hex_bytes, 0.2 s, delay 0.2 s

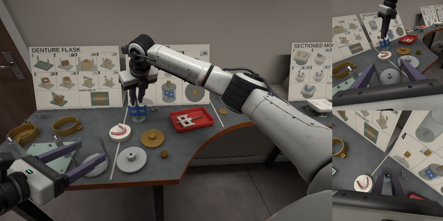R -127 361 550, -22 92 33, 84 0 55, 23. L -239 389 306, 42 38 83, 89 0 -45, 95. Base. Head -30 37. Camera 465, 0 60 80, 100 0 0

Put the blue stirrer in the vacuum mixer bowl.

8178037CA800800800FFA80080080080080080055D800800800800800
